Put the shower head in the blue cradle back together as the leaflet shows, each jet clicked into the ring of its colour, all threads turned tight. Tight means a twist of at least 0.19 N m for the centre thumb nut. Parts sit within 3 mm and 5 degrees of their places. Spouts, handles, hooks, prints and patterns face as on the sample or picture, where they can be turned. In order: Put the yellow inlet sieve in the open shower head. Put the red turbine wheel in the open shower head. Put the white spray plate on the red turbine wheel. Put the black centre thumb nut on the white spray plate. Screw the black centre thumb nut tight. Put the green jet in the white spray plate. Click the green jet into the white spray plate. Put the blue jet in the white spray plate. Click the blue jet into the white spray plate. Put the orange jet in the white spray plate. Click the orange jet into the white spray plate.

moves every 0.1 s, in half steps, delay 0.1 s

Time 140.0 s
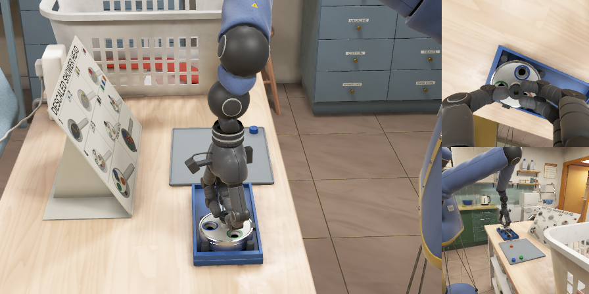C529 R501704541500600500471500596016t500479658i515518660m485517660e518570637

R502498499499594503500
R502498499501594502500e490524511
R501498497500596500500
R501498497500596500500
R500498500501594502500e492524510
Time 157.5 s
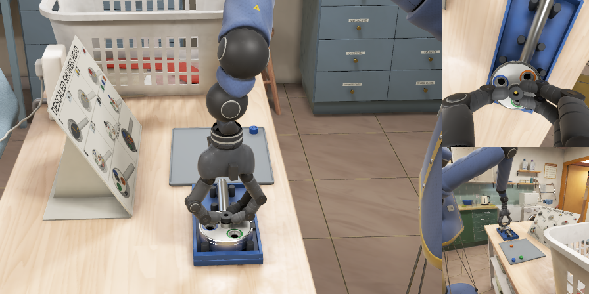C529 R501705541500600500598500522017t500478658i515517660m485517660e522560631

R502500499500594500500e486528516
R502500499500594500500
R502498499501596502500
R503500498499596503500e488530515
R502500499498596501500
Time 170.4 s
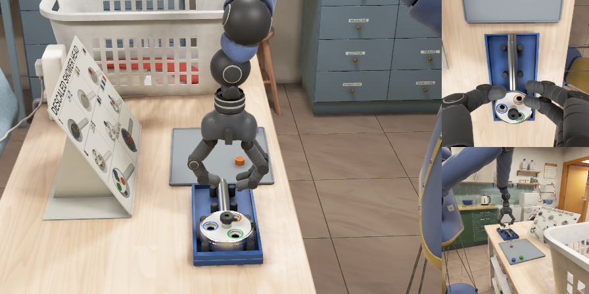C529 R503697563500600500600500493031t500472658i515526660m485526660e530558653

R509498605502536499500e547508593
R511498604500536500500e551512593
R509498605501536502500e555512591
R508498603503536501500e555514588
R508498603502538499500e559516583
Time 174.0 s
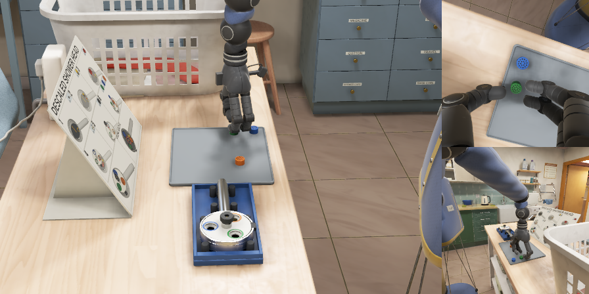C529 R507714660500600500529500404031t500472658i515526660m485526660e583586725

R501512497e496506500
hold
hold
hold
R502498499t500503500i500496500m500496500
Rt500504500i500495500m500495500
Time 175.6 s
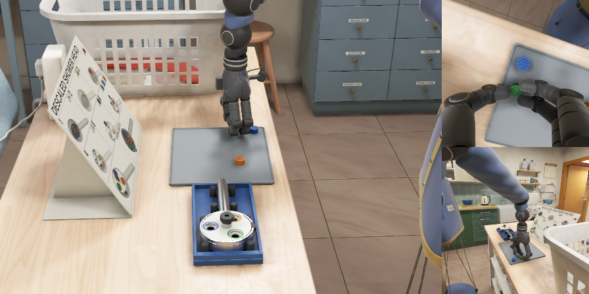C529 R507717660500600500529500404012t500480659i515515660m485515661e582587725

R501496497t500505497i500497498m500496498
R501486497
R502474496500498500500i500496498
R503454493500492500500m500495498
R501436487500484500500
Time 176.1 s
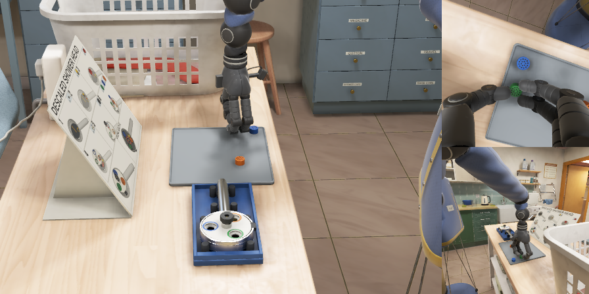C529 R507715660500600500530500405012t500481658i515515660m485515660e583586725

R501426471500476500500t500503500i500497499m500497499e505460485
R501428452501470497500e491452475
R499446430501466497500t500504499m500496498e471460469
R498470414500464500500i500496498e455472462
R498486400500464500500m500495498e442476456
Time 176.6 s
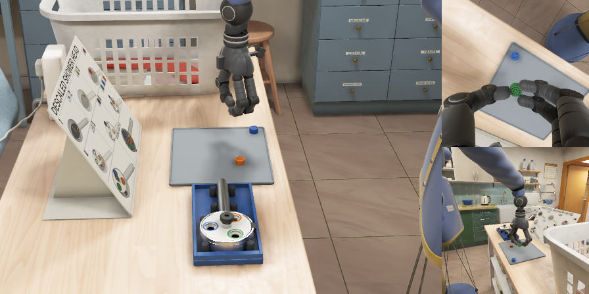C529 R507698650500600500551500414012t500481659i515515660m485515660e582576720

R500494391500466500500e432480448
R500496387500466500500e429482443
R501498386499466498500m500495497e429486440
R500498387499466498500e430488438
R499498385498466501500e432488434
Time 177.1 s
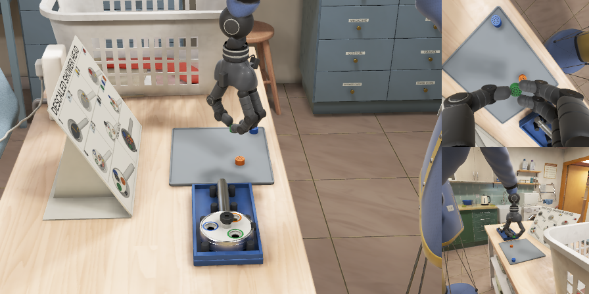C529 R507697621500600501576500435012t500481659i515515660m485515661e562568704

R500498387498466501500e435488430
R501498388497466499500e437490426
R500498387497464499500
R500498387498464501500
R500498387500466500500e442492411
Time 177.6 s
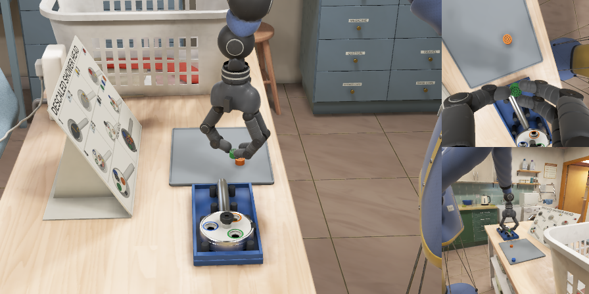C529 R506697591500600500593500464012t500481659i515515660m485515661e543564681

R500496387500466500500e447492408
R499496385498466501500e451496410
R500498387498466501500e455500410
R501498388498466501500e459500408
R500500391498466501500e464500409
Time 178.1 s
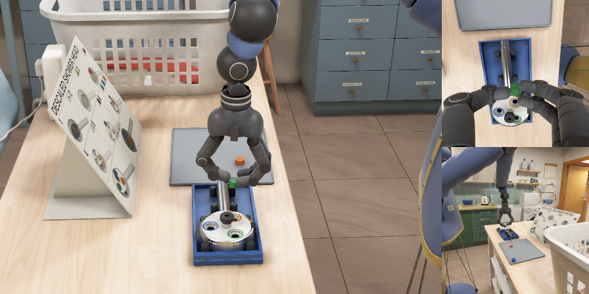C529 R506696560500600501600500496012t500481659i515515660m485515661e529561654

R500502403498468501500e472502418
R501504419500472500500e476506432
R500506443500480500500e483508454
R498508463498490501500e487510472
R502508480498496501500
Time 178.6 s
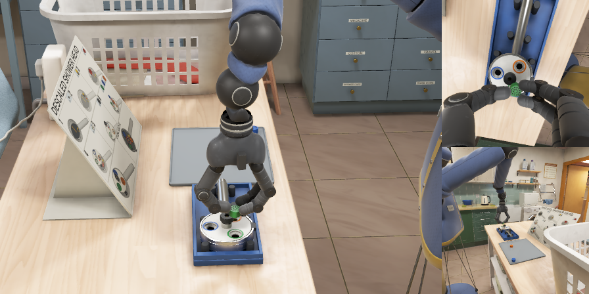C529 R505698537500600501597500523012t500481659i515515660m485515661e522561632

R503506489498498501500
hold
hold
R501498497
hold
hold
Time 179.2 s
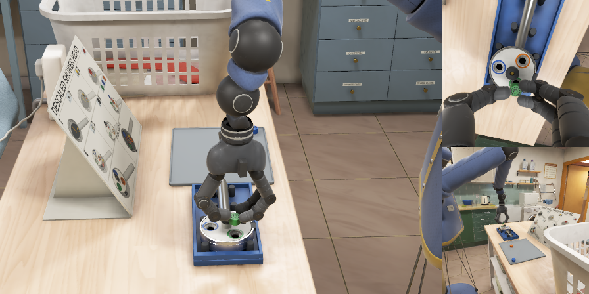C529 R505699534500600500597500525012t500481659i515515660m485515661e520562630

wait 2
R503506498502496499500
R502516496502494499500
R502520496500494500500
R502518496500494500500
R503514498
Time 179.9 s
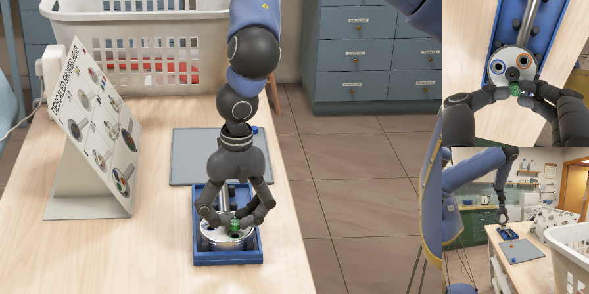C529 R506703534500600500596500529012t500481659i515515660m485515661e519564629

R503512498
R501510497
R501508497
hold
R503500498
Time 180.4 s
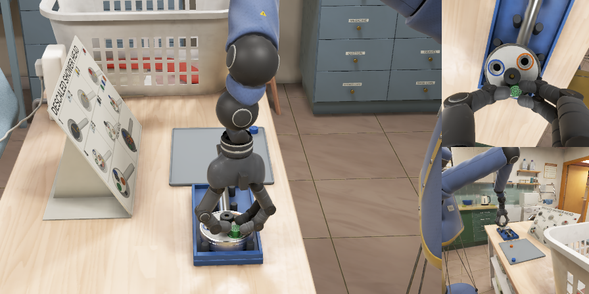C529 R506706534500600500596500530012t500481659i515515660m485515661e518566628

hold
hold
Rt500503499i500497498m500496498
Rt500501499i500499499m500499499
Rt500499500i500501500m500501500
Rt500498500i500502500m500502500
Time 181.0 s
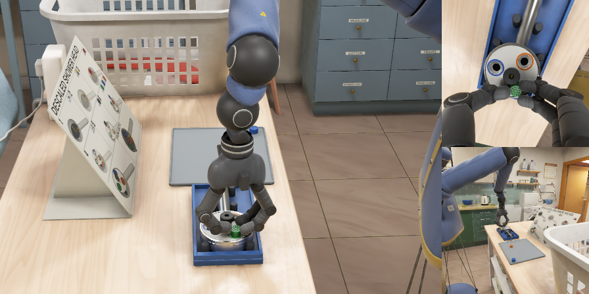C529 R506706534500600500596500530012t500480659i515515660m485515661e517566628

Rt500496500i500504500m500504500
Rt500498500i500505500m500505500
hold
Rt500501500i500502500
hold
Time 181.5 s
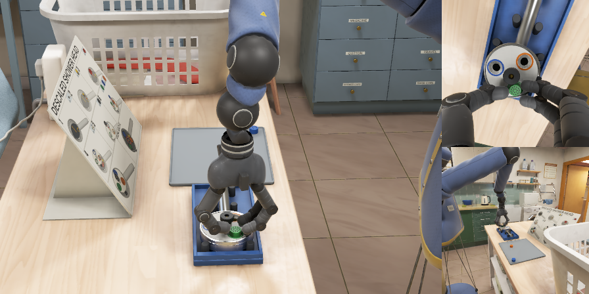C529 R506706534500600500596500530020t500477659i515519660m485519661e517566628

R502492499
R506488499
R515490502
R524494504
R524500504
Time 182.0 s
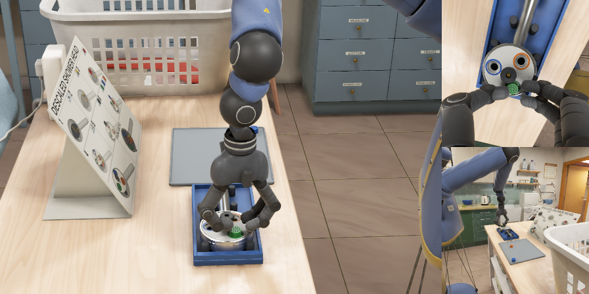C529 R508705535500600500596500529020t500478659i515520660m485520661e518566629

R518506503e499502503
R512512500e496506500
R504516500e493512500
R502520499e490516499
R503524498
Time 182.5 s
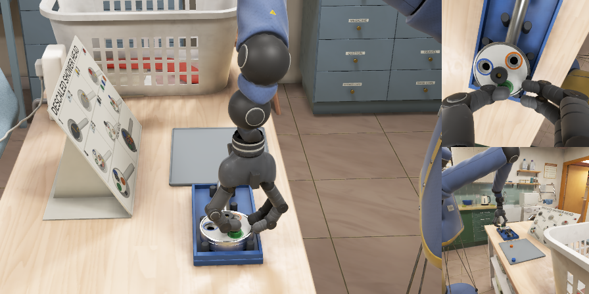C529 R511707535500600500596501530018t500480656i515520660m485520661e518566630

R504526500t500498504
R507530500
Rt500497507
Rt500496509
Rt500495511
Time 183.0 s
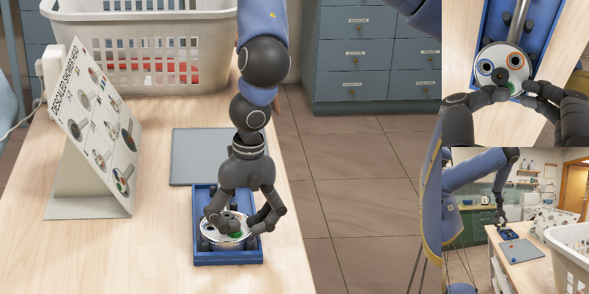C529 R510708535498600499596502529017t500481652i515520660m485520661e517567630

Rt500495512
Rt500488512i500506500m500505499
R508518502t500486513
R507506500t500484513
R504490500t500484512i500502500
R500474500t500484510
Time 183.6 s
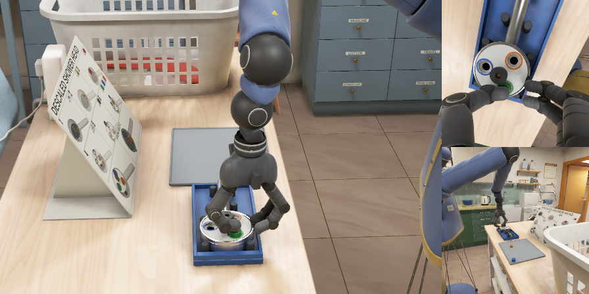C529 R511707536498600499596502530025t500478657i515525660m485524660e518566630

R501462509t500487507e518476517
R503454524t500498500e525470532
R506462555t500507494e528476560
R507480583t500509492e532488584
R507492602499502498500t500507494e536498598
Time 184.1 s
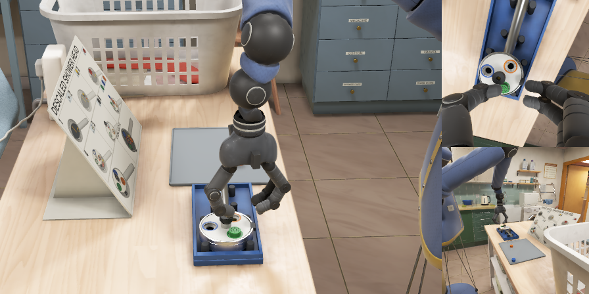C529 R511698542500600500596500529037t500466665i515526660m485525660e524559638

R508498606e540502600
R508498606502502499500e543502598
R509498605e547504593
R508496603e552504595
R507498605e556508597
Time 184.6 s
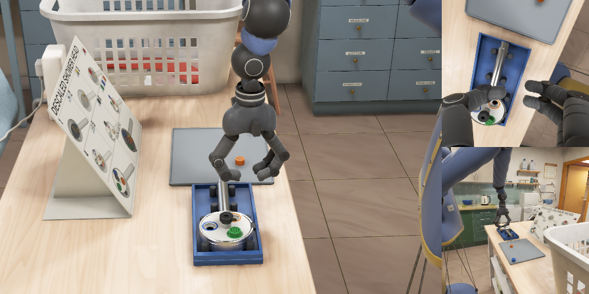C529 R513697571500600499596500528031t500472659i515526660m485525660e536559665

R508500606e560510592
R508498606503502501500e564512590
R509498605e567514588
R509498605e572514585
R508498606502502499500e574516581
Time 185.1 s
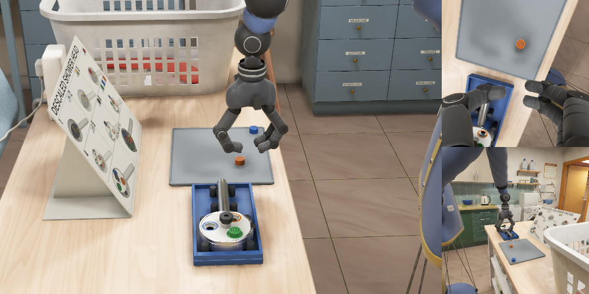C529 R515697601500600499596500527031t500472659i515526660m485525660e553561690

R508498606e577520577
R508496606e579522573
R508498606e579524569
R508498606503502501500e580522563
R507500604
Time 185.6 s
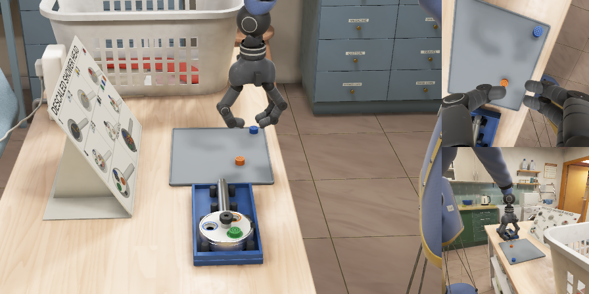C529 R517697630501600499596500527031t500472659i515526660m485525660e575566711

R507510602
R507522595e558558555
R506534577e541572550
R504538554503502501500
R501532532
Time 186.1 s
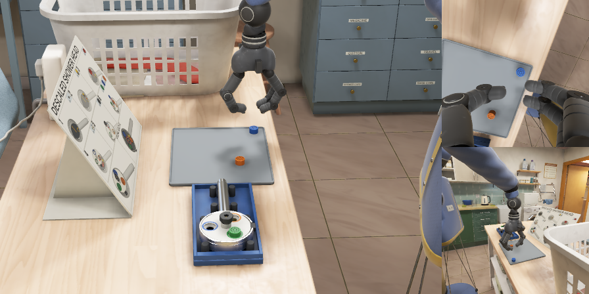C529 R519702657500600499597500526031t500472659i515526660m485525660e593579727

R502520515
R501512506
R501506502
hold
hold
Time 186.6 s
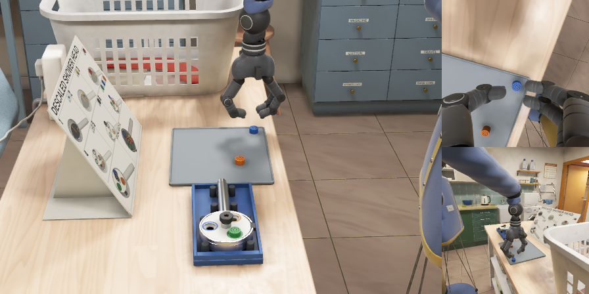C529 R519708662500600500597500525031t500472659i515526660m485525660e595584729

hold
hold
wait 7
R504502495
R505510492
R505518490
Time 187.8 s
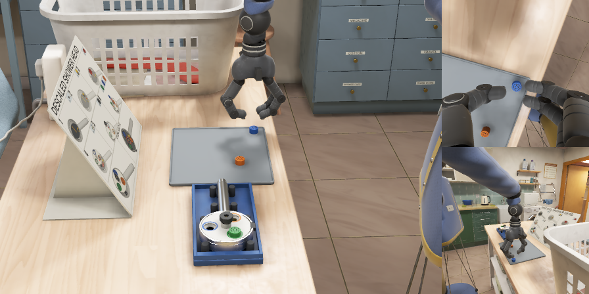C529 R519709662500600500597500525031t500472659i515526660m485525660e594584729

R505522490
R506522491
R504520495
R502516496
R502514499e500522507
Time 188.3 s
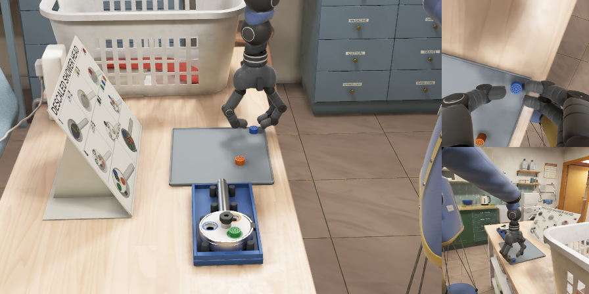C529 R520715661500600500597500525031t500472659i515526660m485525660e592587729

Re506520510
hold
hold
hold
Rt500503500i500496500m500496500
R501498497t500504500i500495500m500495500
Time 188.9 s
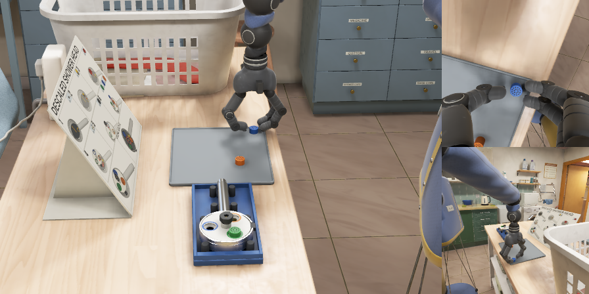C529 R520717661500600500597500525031t500472659i515526660m485525660e592590730

Ri500495500
Rt500504500i500495500m500495500
Ri500495500m500495500
Rt500503500i500495500
Rt500504500i500495500m500495501
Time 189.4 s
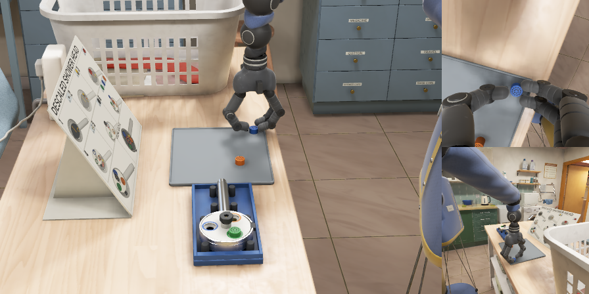C529 R520717661500600500597500525018t500478659i515518660m485518660e591590730

Rt500504500i500495500m500495501
Rt500504500i500495500m500495500
Rt500500499i500499499m500499499
Rt500502498i500498498m500498498
Rt500504497i500497497m500497497
